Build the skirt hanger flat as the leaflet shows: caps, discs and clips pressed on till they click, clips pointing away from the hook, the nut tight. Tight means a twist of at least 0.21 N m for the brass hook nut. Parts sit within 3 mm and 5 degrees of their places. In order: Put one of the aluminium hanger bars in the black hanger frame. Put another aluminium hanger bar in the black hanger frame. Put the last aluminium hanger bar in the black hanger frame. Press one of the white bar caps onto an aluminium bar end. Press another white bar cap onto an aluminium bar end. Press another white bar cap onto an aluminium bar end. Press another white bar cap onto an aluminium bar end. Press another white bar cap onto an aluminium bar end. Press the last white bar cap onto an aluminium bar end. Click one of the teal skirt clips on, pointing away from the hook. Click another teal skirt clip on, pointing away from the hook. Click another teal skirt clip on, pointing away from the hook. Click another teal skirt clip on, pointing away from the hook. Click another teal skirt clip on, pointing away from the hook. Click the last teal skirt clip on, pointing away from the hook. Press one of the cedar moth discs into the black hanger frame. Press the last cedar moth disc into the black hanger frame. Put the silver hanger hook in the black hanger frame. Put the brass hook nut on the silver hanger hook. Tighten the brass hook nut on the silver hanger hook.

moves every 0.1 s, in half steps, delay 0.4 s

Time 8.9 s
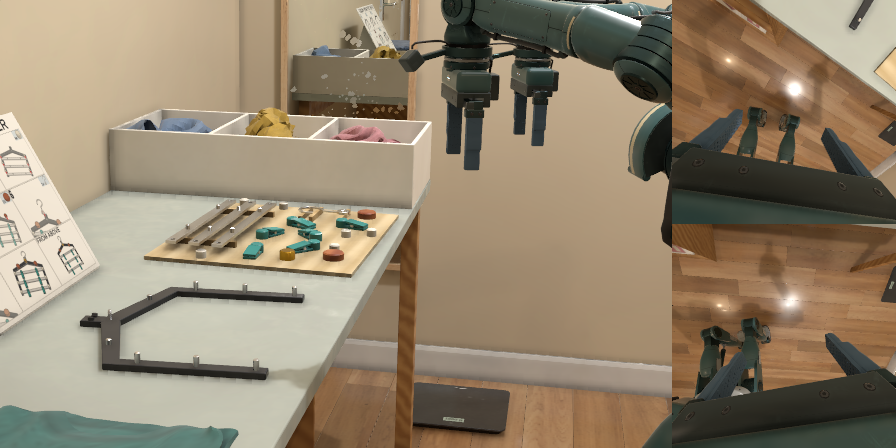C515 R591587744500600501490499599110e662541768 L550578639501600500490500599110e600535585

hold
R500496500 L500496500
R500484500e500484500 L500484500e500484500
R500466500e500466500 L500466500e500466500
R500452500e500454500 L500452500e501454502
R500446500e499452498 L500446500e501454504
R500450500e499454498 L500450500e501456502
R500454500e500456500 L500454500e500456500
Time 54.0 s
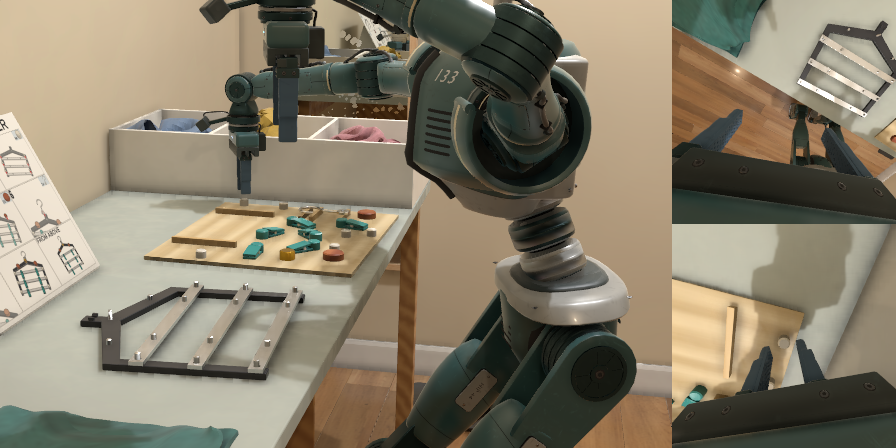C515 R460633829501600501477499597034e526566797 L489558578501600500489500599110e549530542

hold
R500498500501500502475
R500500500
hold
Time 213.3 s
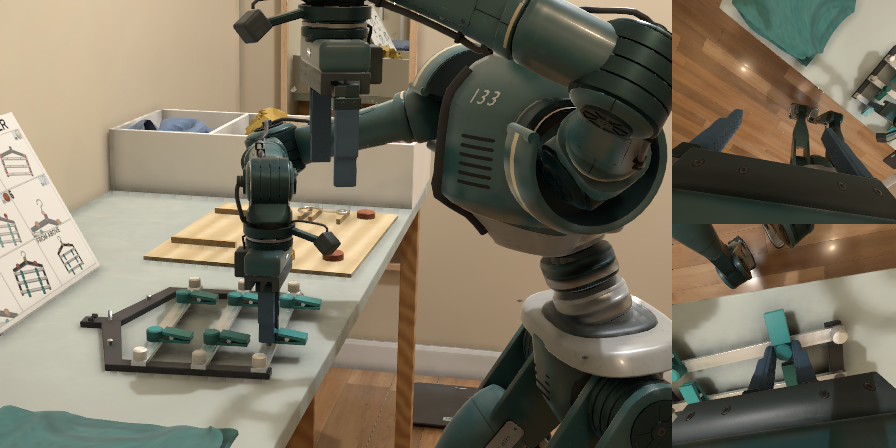C515 R482637613501600501487501401023e481584686 L503558520501600500480500598110e566530490

R502518499
R502506499
R502498499
R502490499
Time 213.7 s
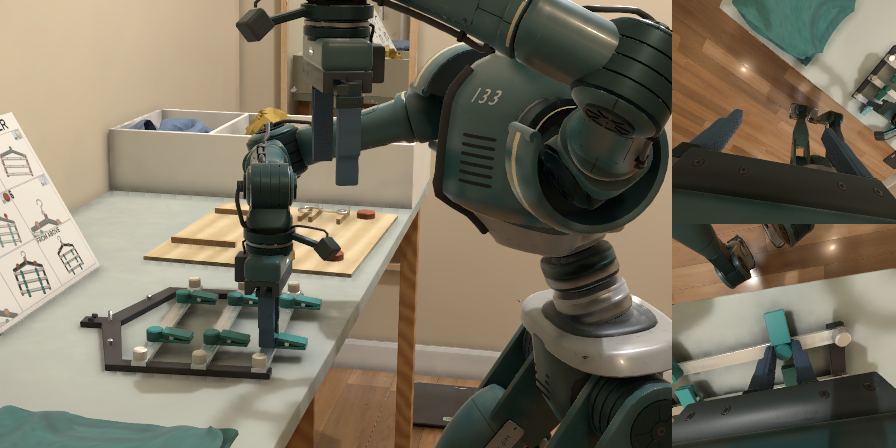C515 R482638613501600501487501401023e482585686 L504558520500600500480500598110e566530490

R502488499
hold
hold
hold
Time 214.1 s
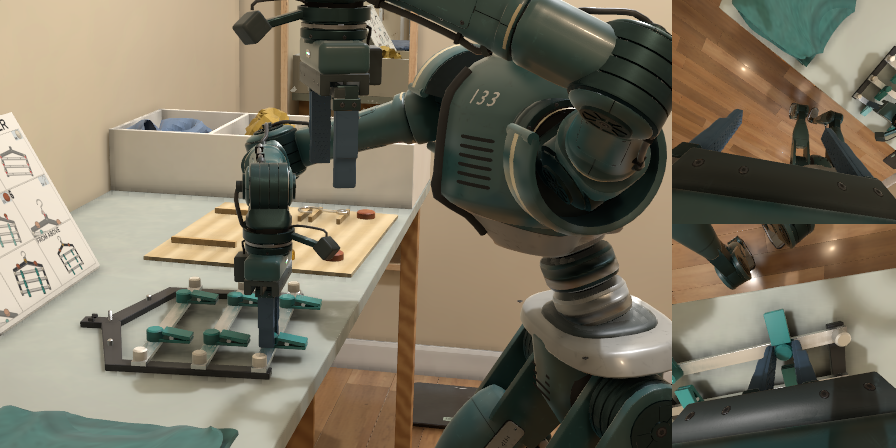C515 R482638612502600500487500401023e482585686 L503558519501600500480500598110e566530490

hold
R500502500
R500506500502500499511
hold
hold
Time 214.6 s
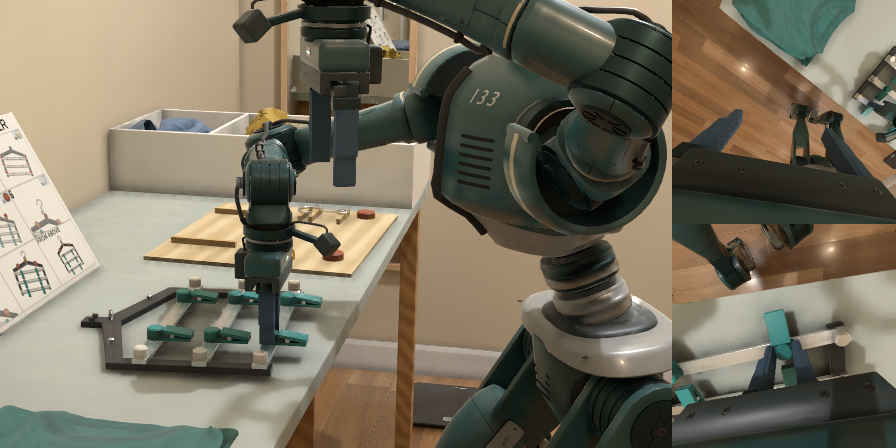C515 R482637612502600500487500401023e482585686 L503558520501600500480500598110e566530490

hold
hold
R500490500
R501478502
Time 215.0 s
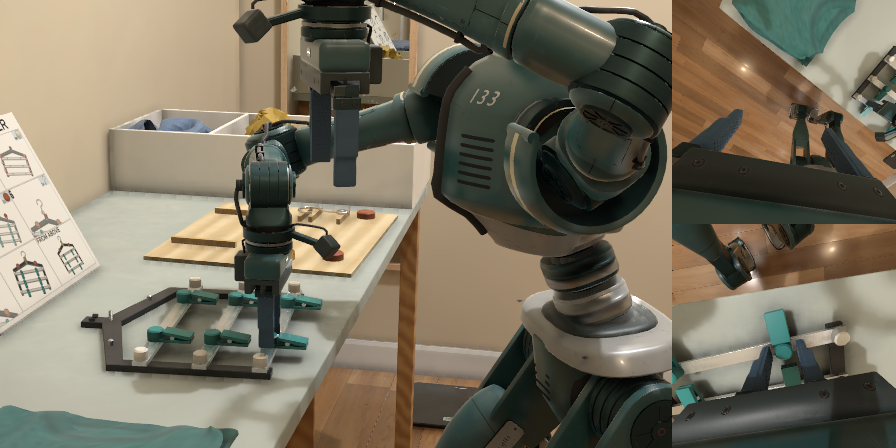C515 R482638612502600500487501401034e482585686 L503558520501600500480500598110e566530490

R502464510501504502500
R504458522501510502519
R505470543500520500500
R510488565500528500500
R514498587500534500500
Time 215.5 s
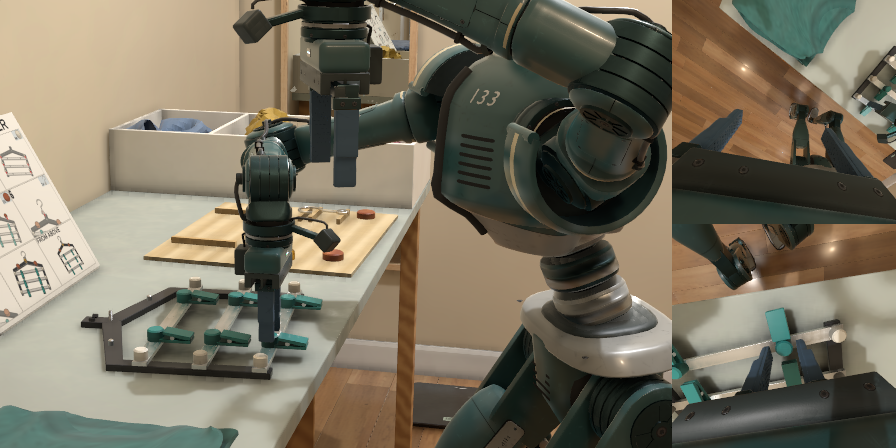C515 R482635613502600500487501401034e481584686 L503558520501600500480500598110e566530490

R517500602500538500500
R519502613500540500500
R520502614500540500500
R522502616501540497500
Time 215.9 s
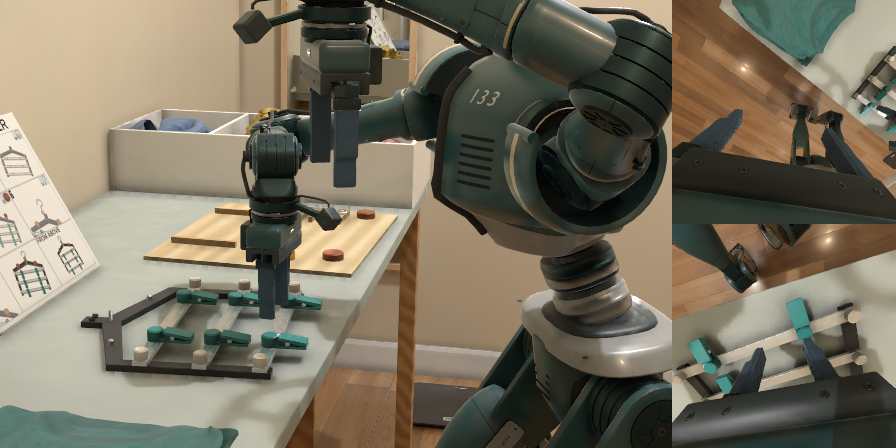C515 R484629623501600500471501404053e483582694 L503558520501600500480500598110e566530490

R522502614501540497500
R522502614502540499500
R522502614502540499500
R522502616502540499500
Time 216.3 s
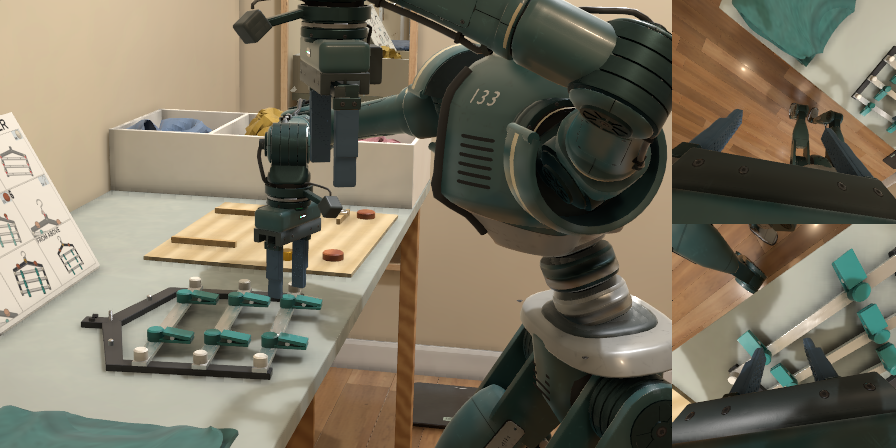C515 R488629646501600500446500416053e493580717 L503558520501600500480500598110e566530490

R522502614500540500500
R522500614500540500500
R523502613501540497500
R523502613502540499500e620436519
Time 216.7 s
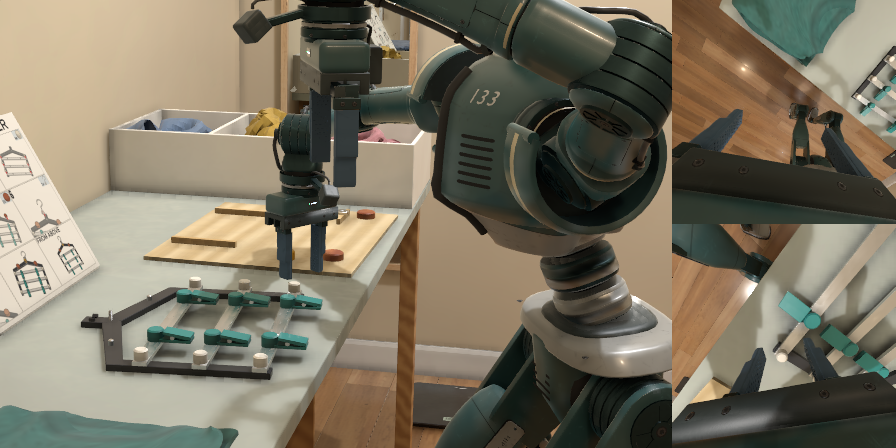C515 R493629670501600501424501435053e514573737 L503558520501600500480500598110e566530490

R523502613500542500500e618444507
R523500613500542500500
R523502613502540499500
R524502615502540499500
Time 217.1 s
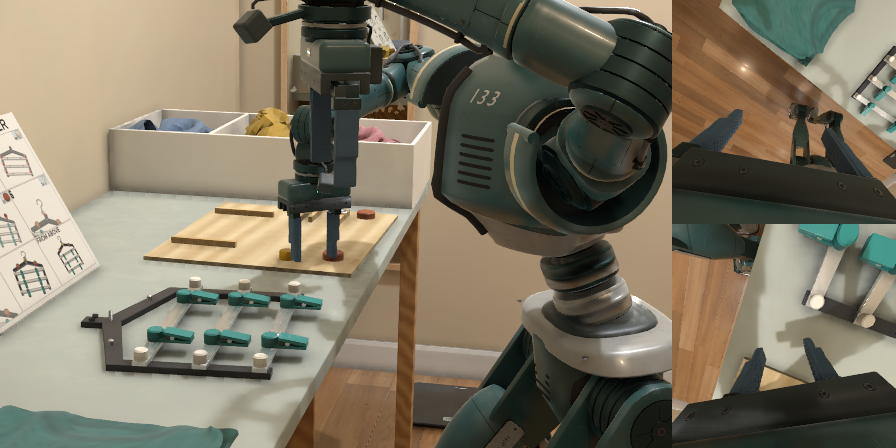C515 R498629694501600501408502460053e540559749 L503558520501600500480500598110e566530490

R523502613500540500500
R523502613500540500500e554480484
R523502613500540500500e542490486
R523502613500540500500e534494489
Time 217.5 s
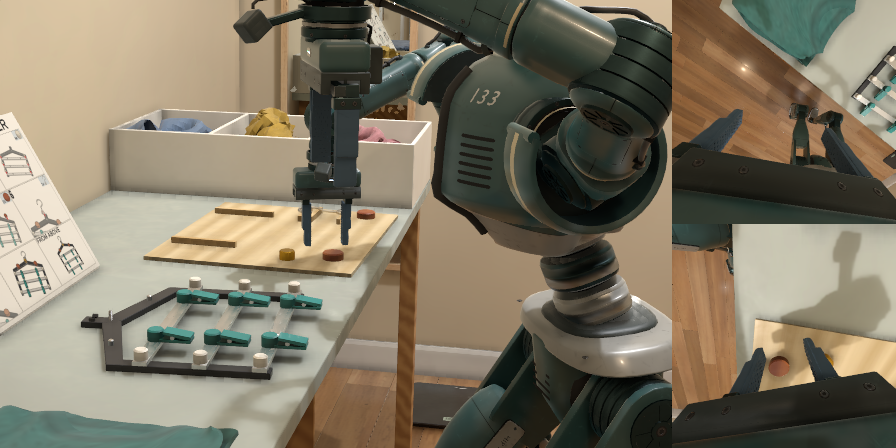C515 R503629718501600501401501488053e562548748 L503558520501600500480500598110e566530490

R524502615502540499500e525496493
R525502612502540499500e518502496
R526502614502540499500
R526502614500540500500
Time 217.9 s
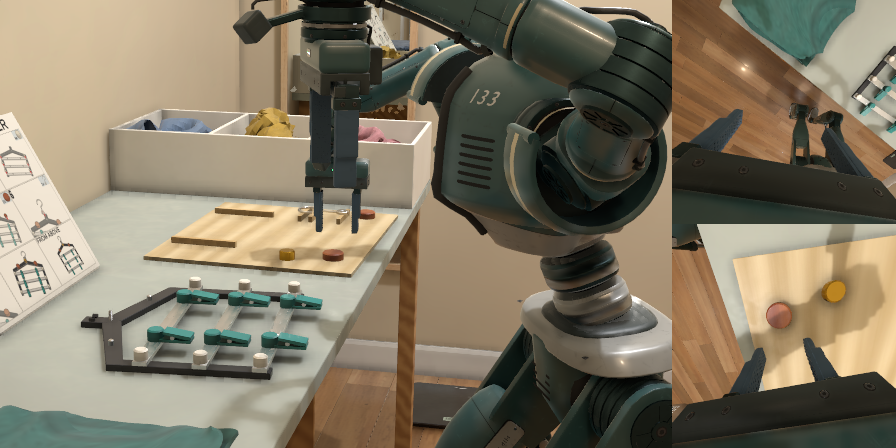C515 R508629738501600501401501514053e574543745 L503558520501600500480500598110e566530490

R525500612501540502500
R525502612503540501500
R525502612502540499500
R526502608502540499500
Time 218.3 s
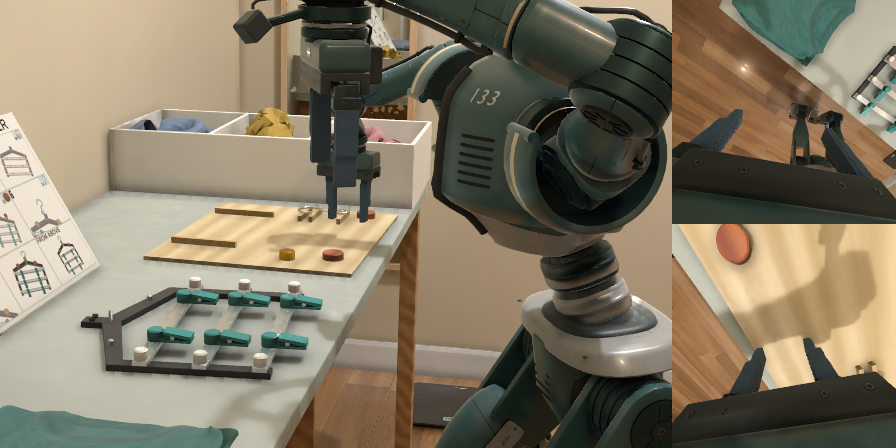C515 R515629765501600501411500545053e578543744 L503558520501600500480500598110e566530490

R524500602502540499500
R519500585500538500500
R513502563501532502500
R510504539503524501500
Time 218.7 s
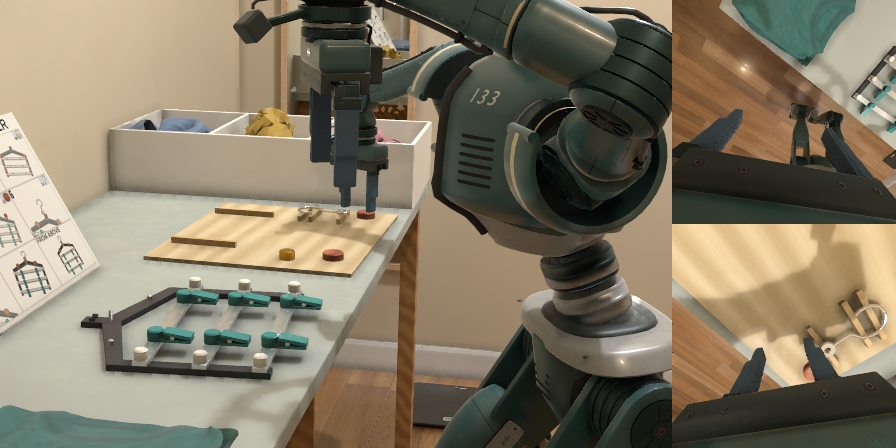C515 R520629789501600501427500569053e575546745 L503558519501600500480500598110e566530490

R505504519502516499500
hold
hold
R500500500
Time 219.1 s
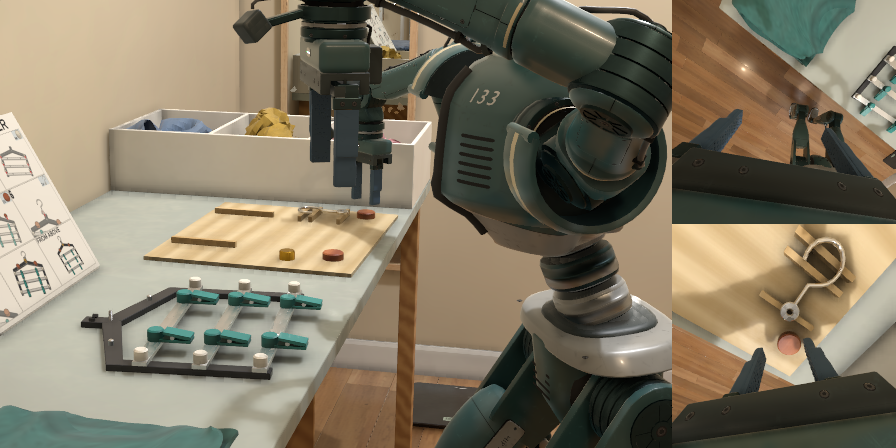C515 R525630804500600502447499585053e568550748 L503558520501600500480500598110e566530490

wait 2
R500518500500502500500
R500536500
R500540500
R500530500
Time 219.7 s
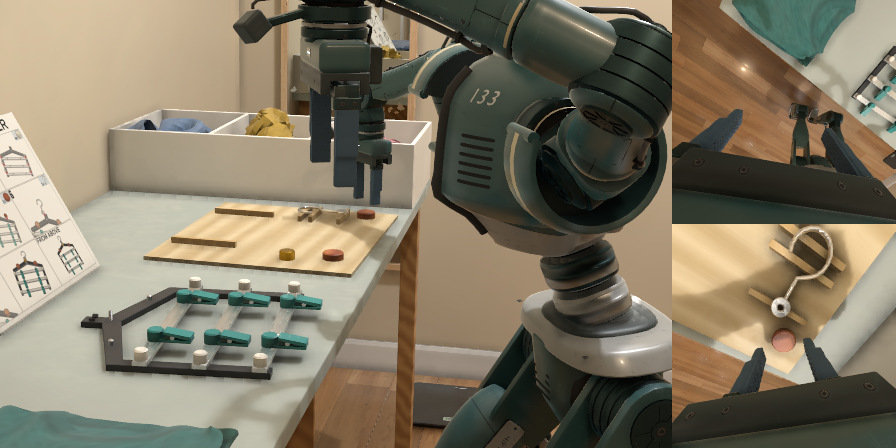C515 R525630806501600502451499587053e567551748 L503558520501600500480500598110e566530490

R500516500
hold
hold
R500500500500500500474
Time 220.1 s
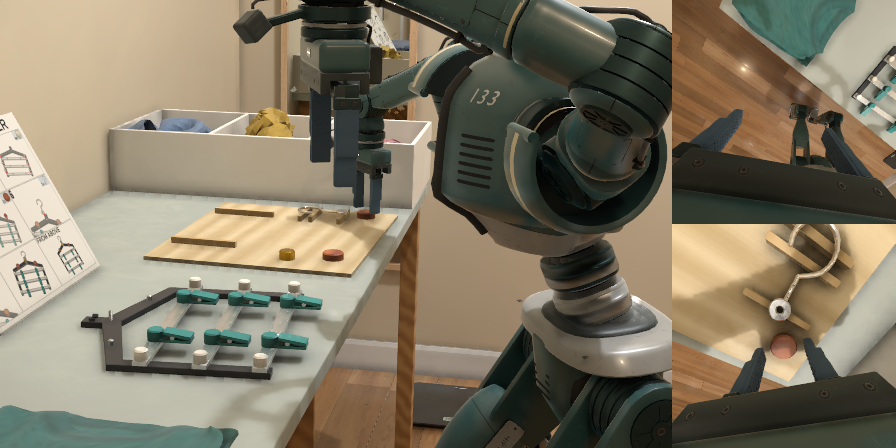C515 R525636806501600502452499588053e565553749 L503558520501600500480500598110e566530490

hold
hold
hold
hold
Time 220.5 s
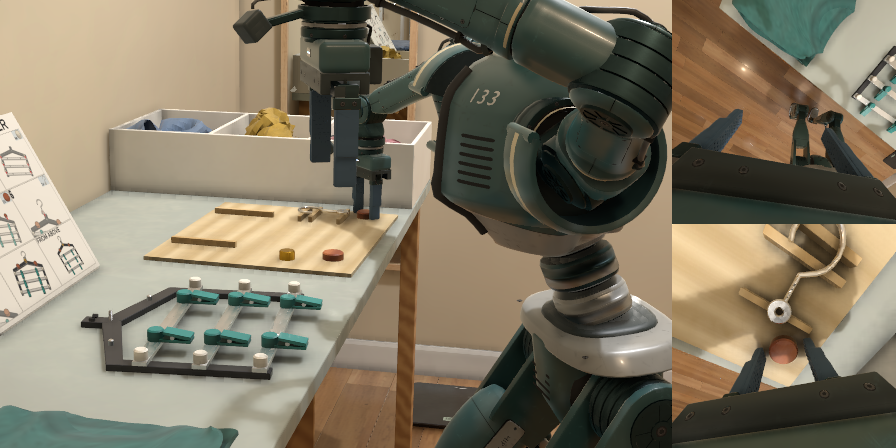C515 R525638806501600502452499588053e564554749 L503558520501600500480500598110e566530490

hold
R500498500
R500488500
R500478500
R499464496
R493456488
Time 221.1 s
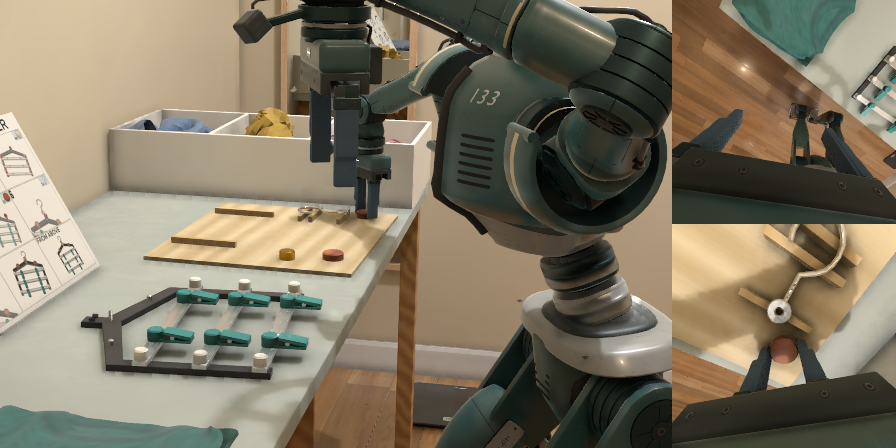C515 R525638806501600502452499588037e564554749 L503558520501600500480500598110e566530490

R486466473
R475482456
R461494438
R451498422
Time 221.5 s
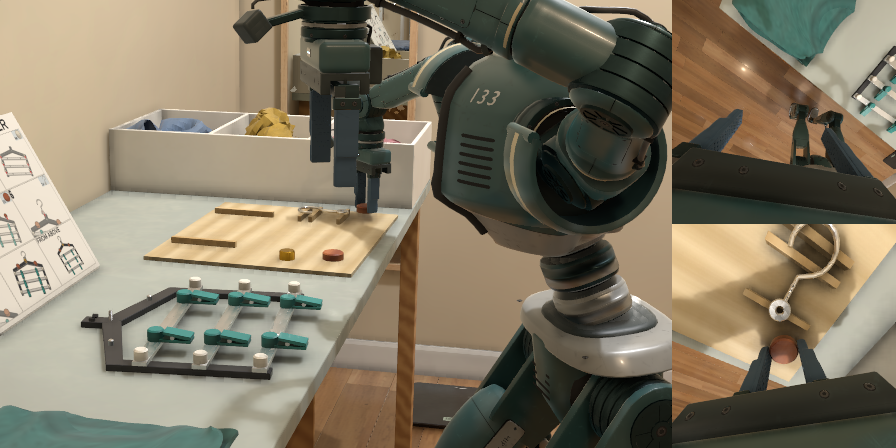C515 R525633806501600502452499588037e566552749 L503558520501600500480500598110e566530490

R445500410
R440498403
R438498399
R439498401
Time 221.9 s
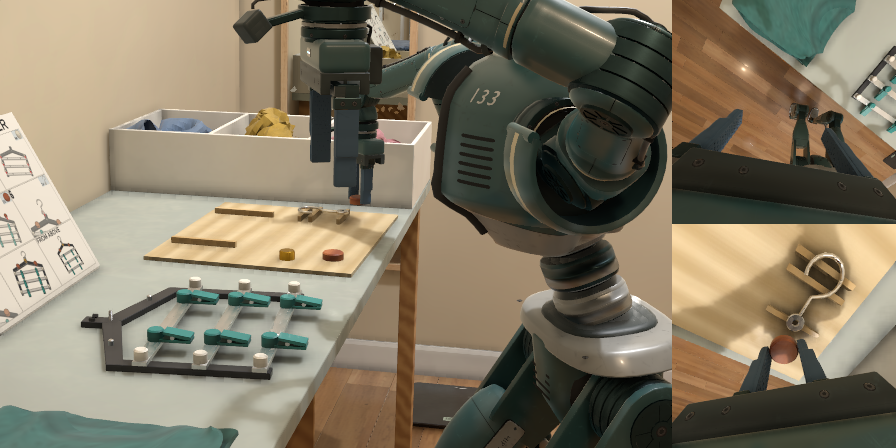C515 R520629797500600502452498588037e569548747 L503558520501600500480500598110e566530490

R437500402
R437500402
R437498400
R437498402e456524508
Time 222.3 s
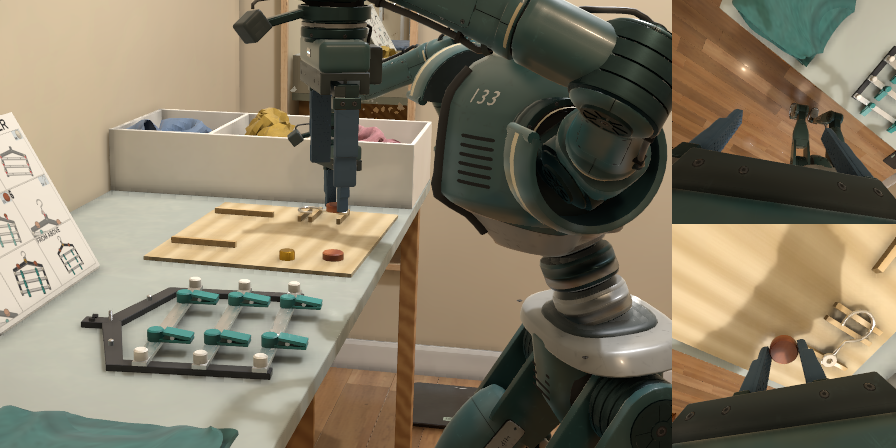C515 R507628778500600502452498588037e568545747 L503558520501600500480500598110e566530490

R440498403e452530508
R437498402
R437498402
R437498402
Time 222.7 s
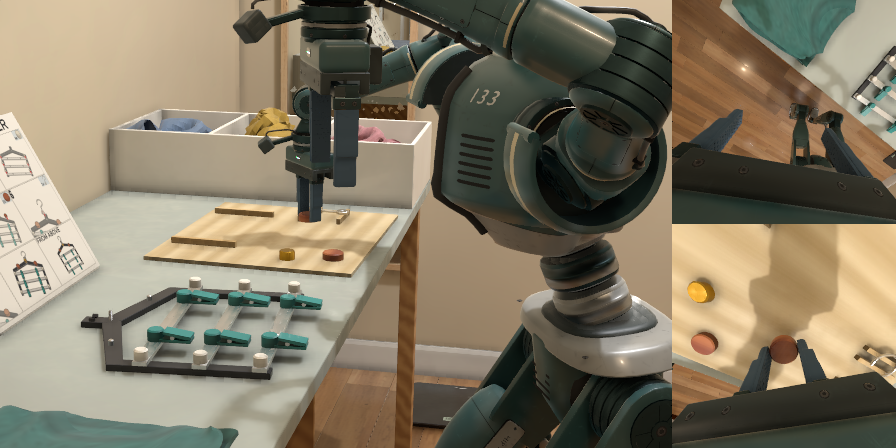C515 R495629760500600502452499588037e562546748 L503558520501600500480500598110e566530490

R437498402
R437498402
R437498402
R435498403
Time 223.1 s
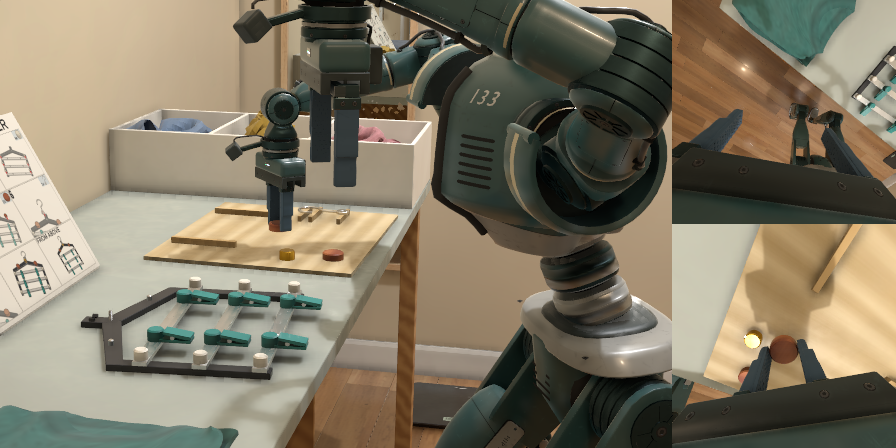C515 R480629737500600501452499588037e550553749 L503558520501600500480500598110e566530490

R435498403
R435498403
R435496401e409534447
R437498400
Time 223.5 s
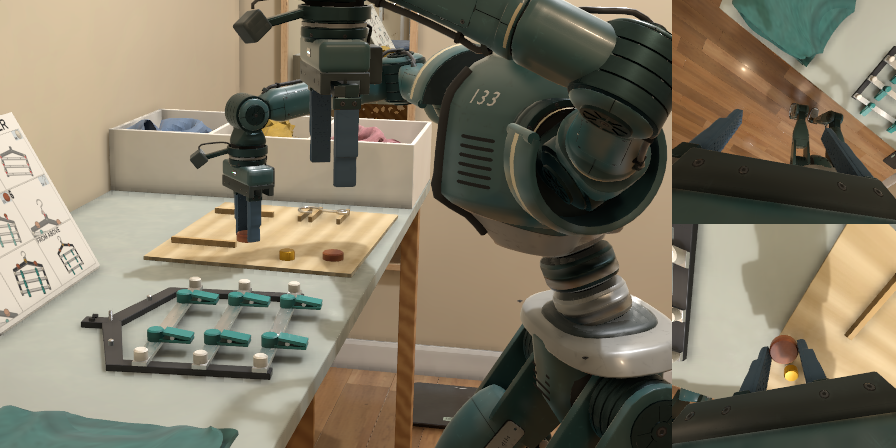C515 R467629717501600501452500588037e533563747 L503558520501600500480500598110e566530490

R437498402
R438498404
R443498410
R449500421
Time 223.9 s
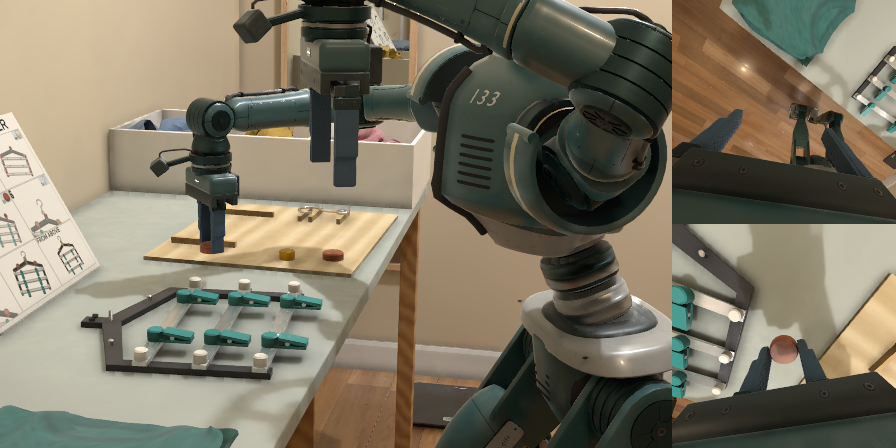C515 R455629699501600500452500588037e514572738 L503558520501600500480500598110e566530490

R460508438
R470516454
R483522472
R493520488
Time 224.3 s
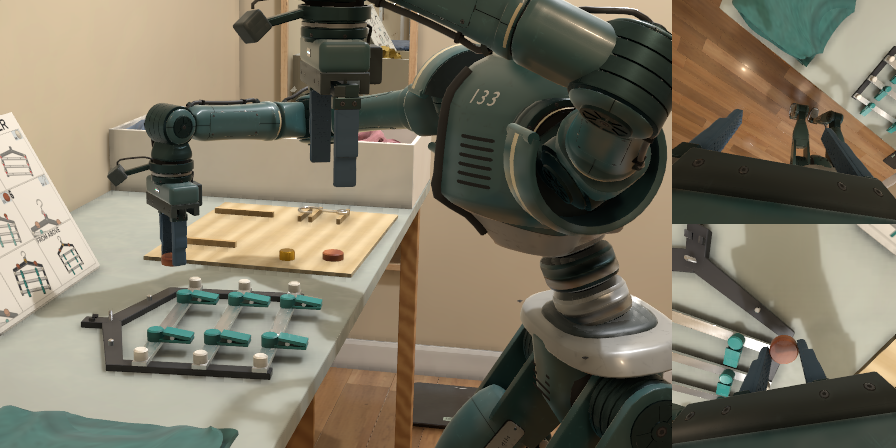C515 R440629676502600500452501588037e497577722 L503558520501600500480500598110e566530490

R499514496
hold
R500500500
hold
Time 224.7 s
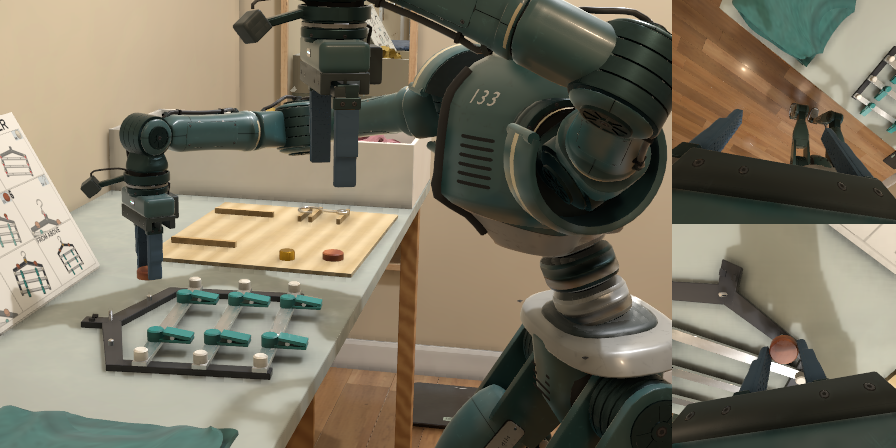C515 R434631667501600500452500588037e490579712 L503558520501600500480500598110e566530490

hold
hold
R500512500
R503522501500502500500
R504528500
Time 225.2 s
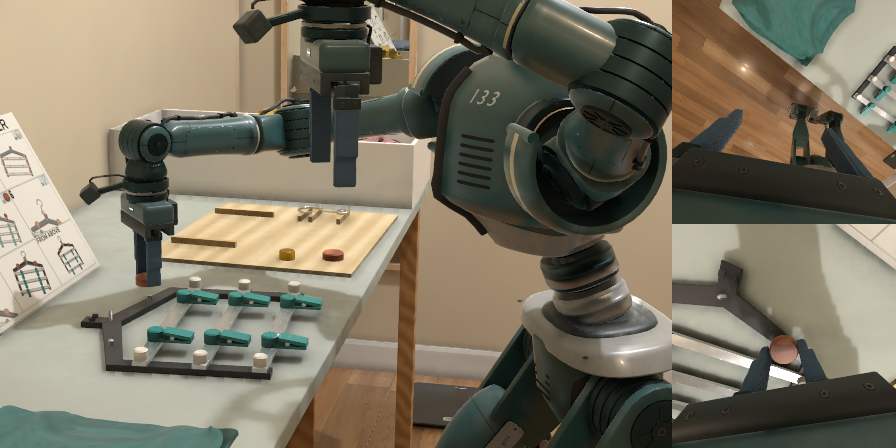C515 R433633666501600500452500588037e490580712 L503558520501600500480500598110e566530490

R502524499
R499520498
R499514498
R500510500
R500504500
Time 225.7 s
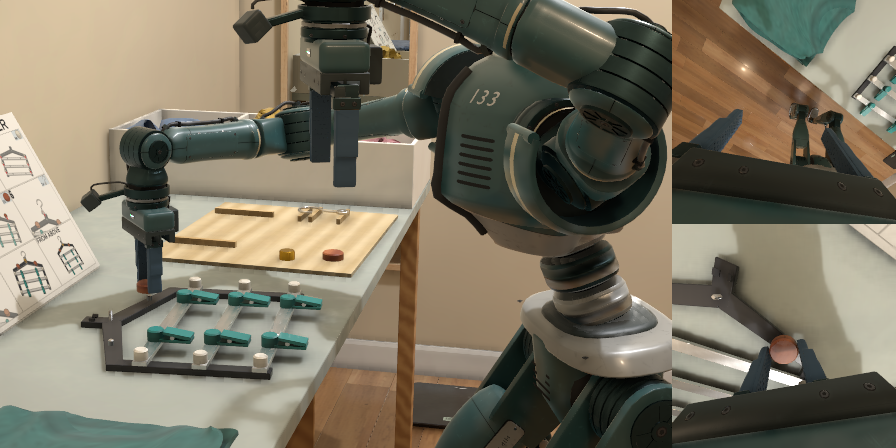C515 R434636666501600500453500588037e491581712 L503558520501600500480500598110e566530490

hold
hold
R500502500500500500510
R500502500500500500509
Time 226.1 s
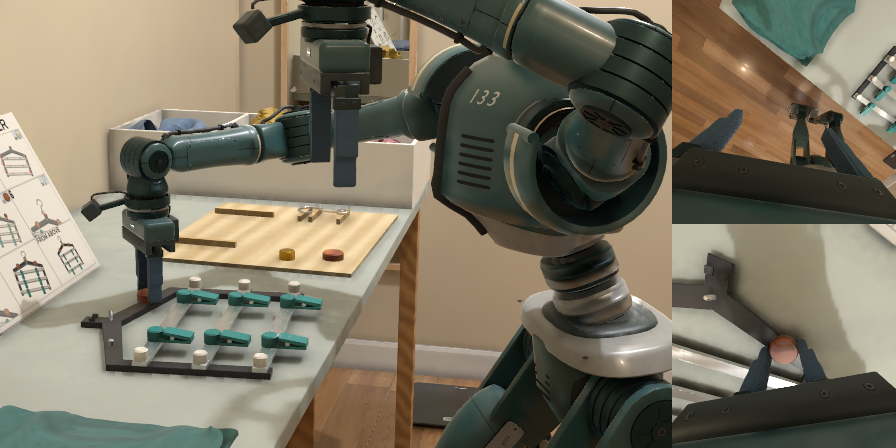C515 R434640666501600500453500588037e491582712 L503558520501600500480500598110e566530490

hold
hold
R500492500
R500476500
R501470502500502500474
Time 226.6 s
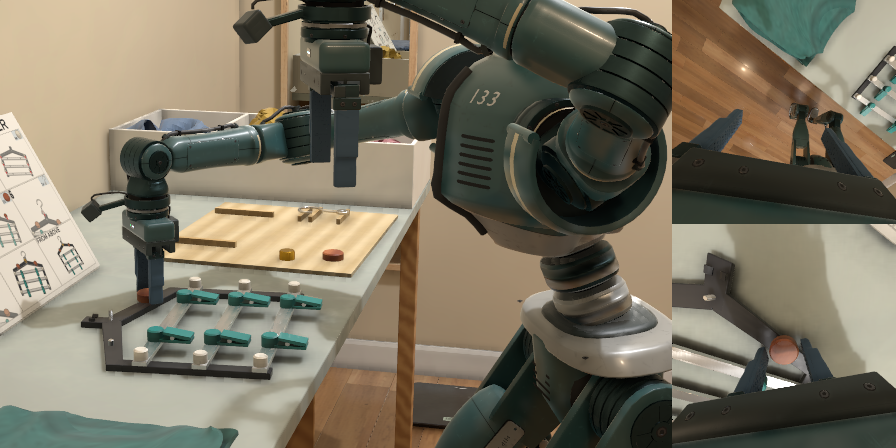C515 R434640666501600500453500588046e491582712 L503558520501600500480500598110e566530490

hold
R500496500500500500500
hold
hold
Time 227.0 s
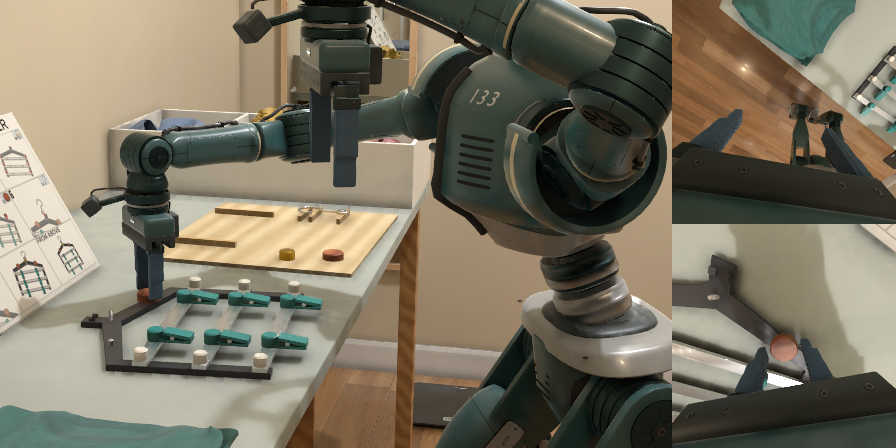C515 R434638666501600500453500588046e491582712 L503558520501600500480500598110e566530490

hold
R500506500
R500516500
R500524500
R499526498
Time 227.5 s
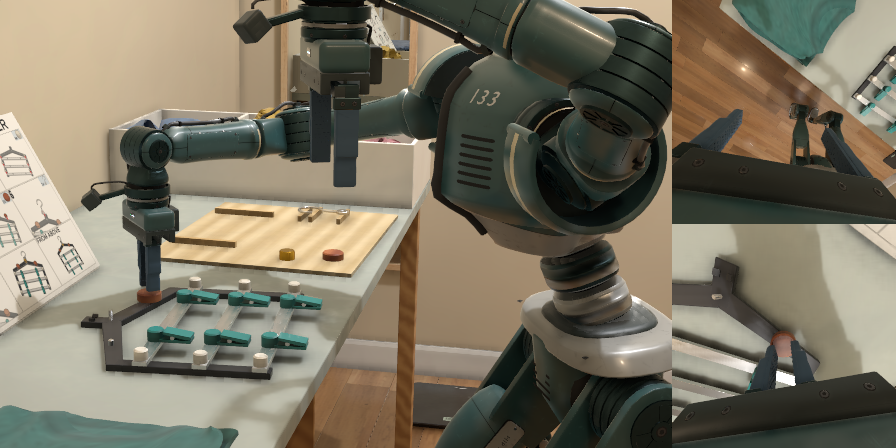C515 R434636666501600500453500588020e491581712 L503558520501600500480500598110e566530490

R500532500
R500532500
R499524498e500500500
R500514500
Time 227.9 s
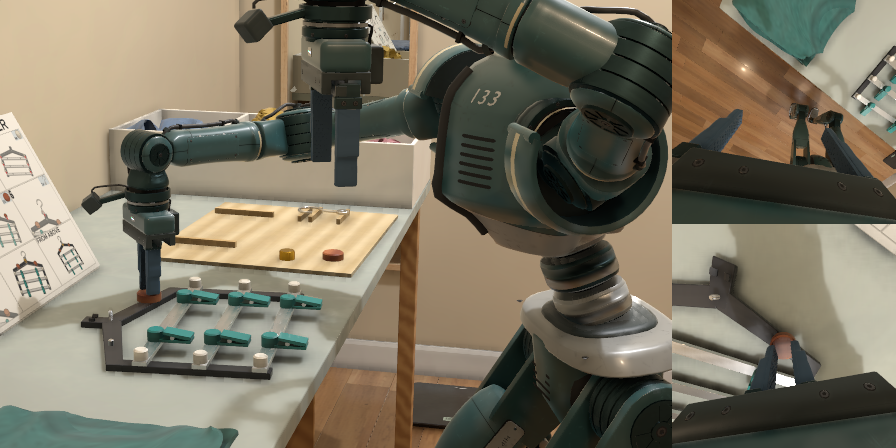C515 R434637666501600500453500588020e491582712 L503558519501600500480500598110e566530490

R500504500
R500494500
R499490498500500500526
R500490500
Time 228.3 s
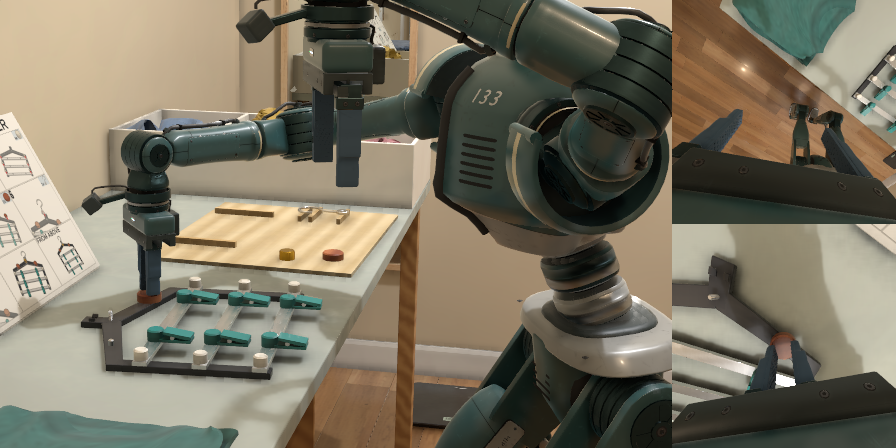C515 R434638666501600500453500588020e491581712 L504558519500600500480500598110e566530490

hold
hold
hold
hold
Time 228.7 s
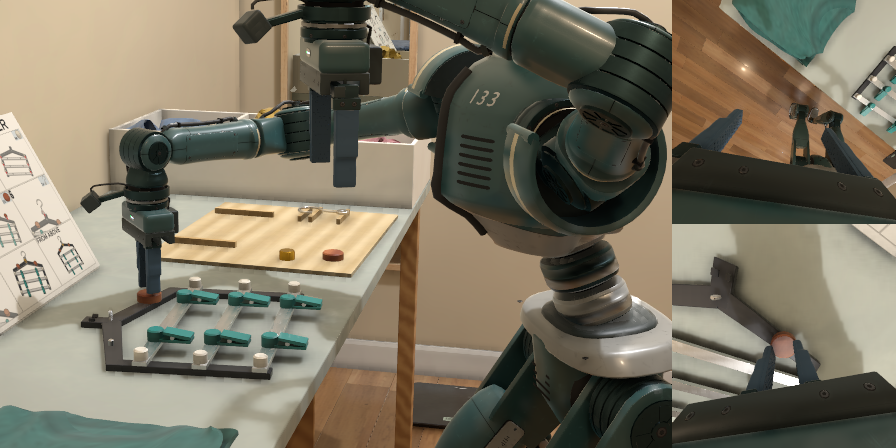C515 R434636666501600500453500588030e490581712 L503558519501600500480500598110e566530490

R500508500
R500522500
R500528500500500500481
hold
hold
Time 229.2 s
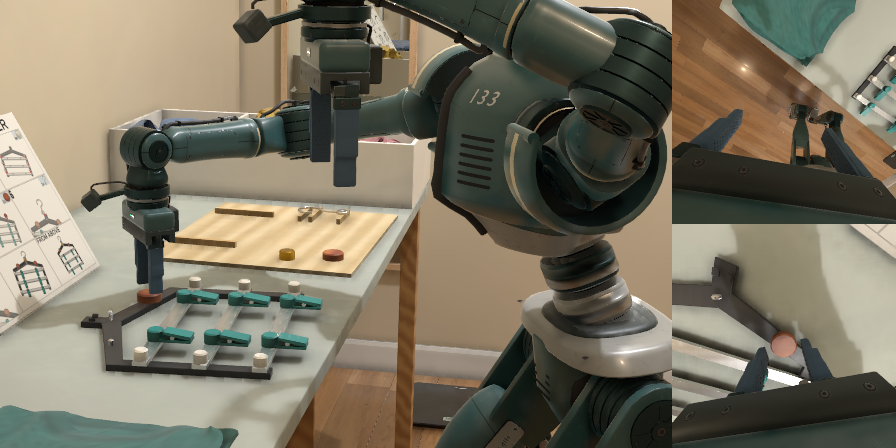C515 R434636666501600500453500588046e490580712 L503558520501600500480500598110e566530490

hold
hold
hold
R499496498
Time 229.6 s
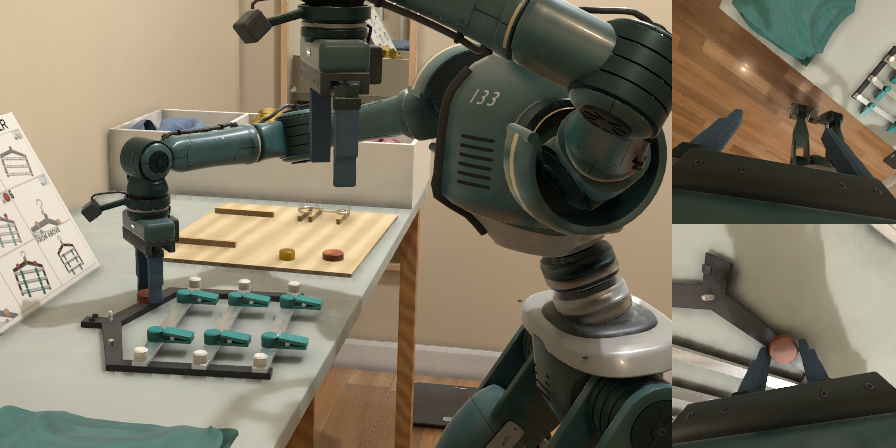C515 R434640666501600500453500588038e491582712 L503558520501600500480500598110e566530490

R499490498
R500488500
R500490500
hold
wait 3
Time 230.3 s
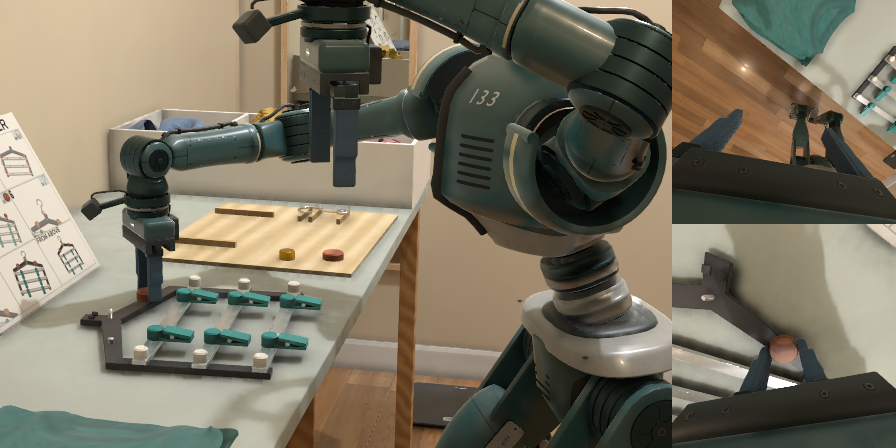C515 R434639666501600501453500588037e491582712 L503558520501600500480500598110e566530490

R500502500
R500506500500500500511
R500506500
hold
R502502499
R502500499
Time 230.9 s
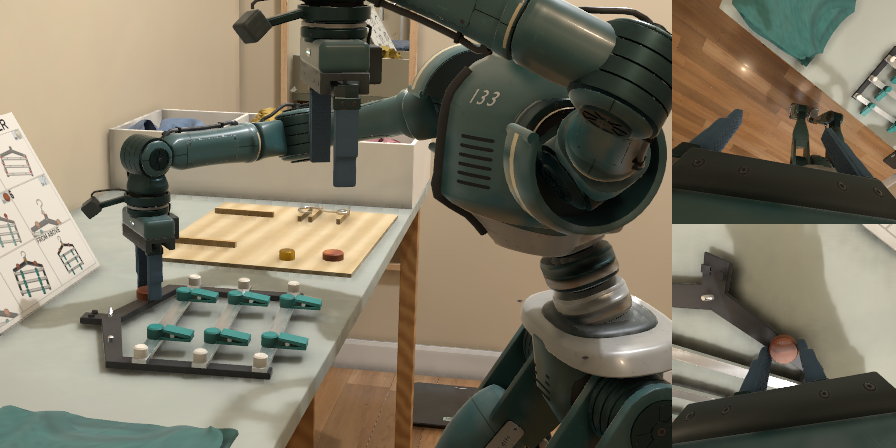C515 R434639666501600501453500588037e491582712 L503558520501600500480500598110e566530490

R500490500
R501478502
R504460505
R510452509500500500505
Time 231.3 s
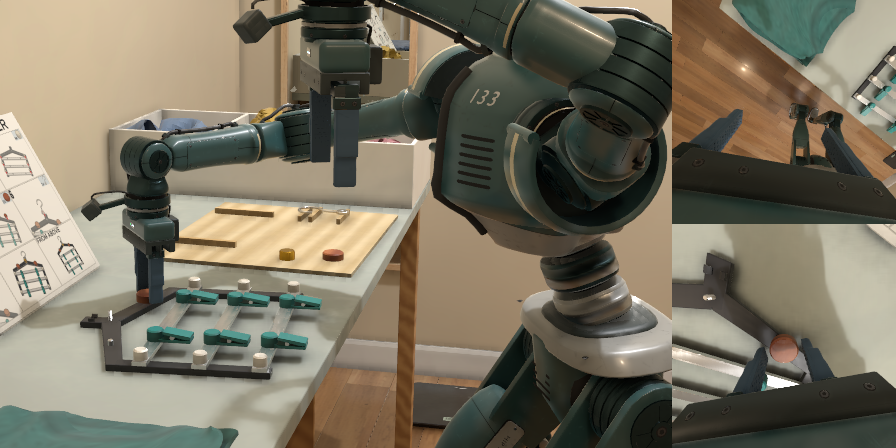C515 R434640666501600501453500588048e491582712 L503558520501600500480500598110e566530490

R522460519
R538476533
R556492552
R569500564
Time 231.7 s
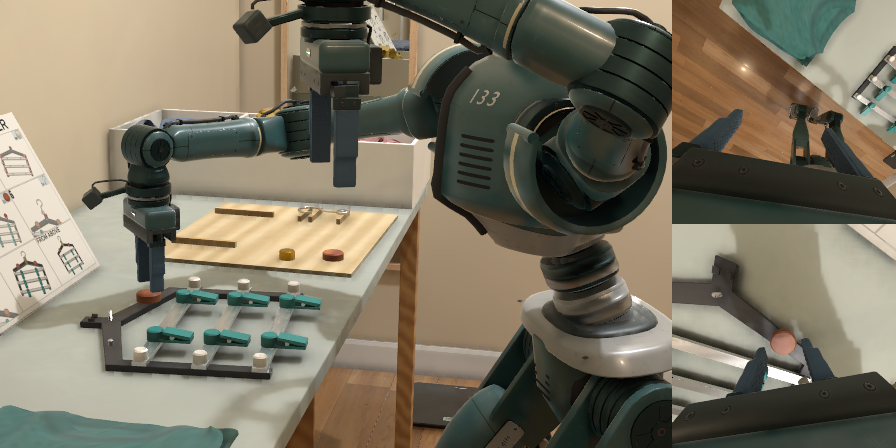C515 R434634666501600501453500588048e491580713 L503558520501600500480500598110e566530490

R581504572
R587504576
R590502579
R590502579
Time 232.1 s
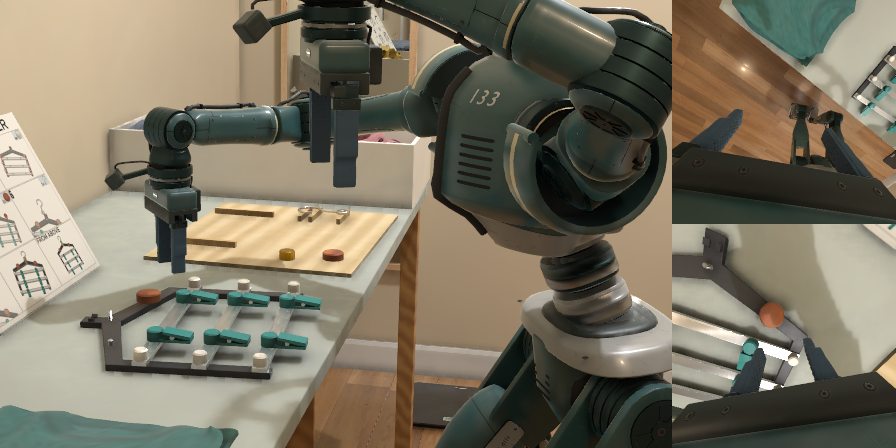C515 R443629674500600501453499588053e496578721 L503558519501600500480500598110e566530490

R590502579
R589502578
R587502578
R587504578
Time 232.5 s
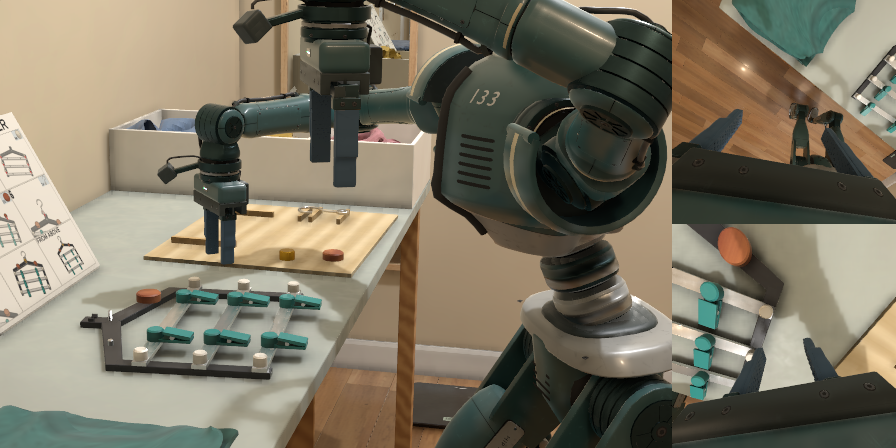C515 R459629688500600501453499588053e513573737 L503558520501600500480500598110e566530490

R589504578e612432513
R589502578
R581500572
R573502564
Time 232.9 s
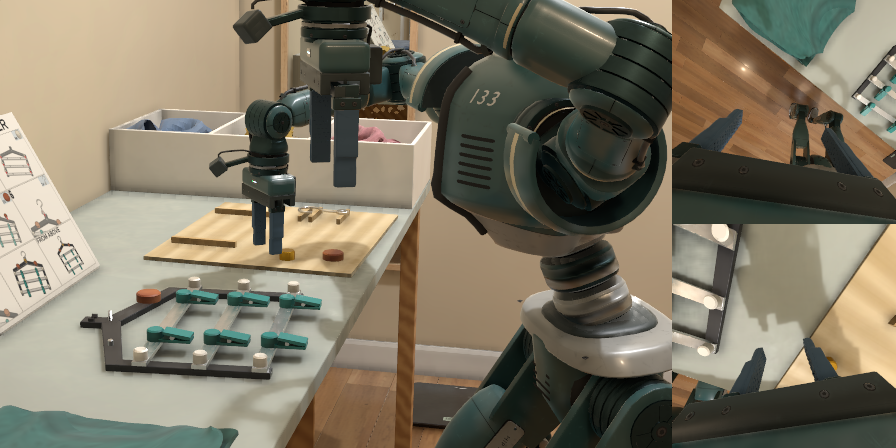C515 R480629706500600501453499588053e536561748 L503558520501600500480500598110e566530490

R558502551
R543504539
R526508522
R512510510
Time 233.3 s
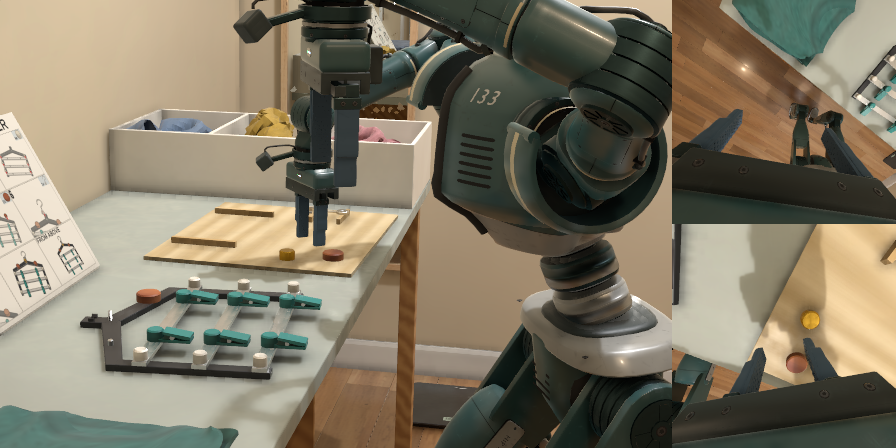C515 R498629722500600501453499588053e558547749 L503558520501600500480500598110e566530490

R504508505
hold
hold
R499500498
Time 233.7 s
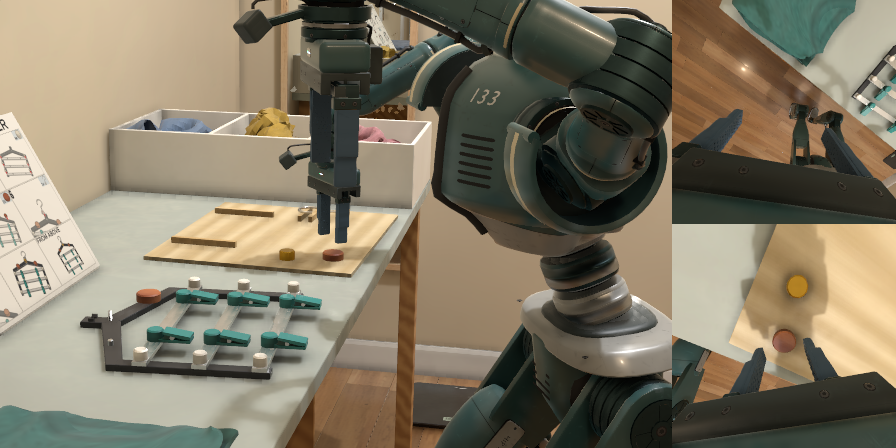C515 R505630728500600502453498588053e569540746 L503558520501600500480500598110e566530490

hold
hold
hold
R500518500
R500534500500502500500e485514506
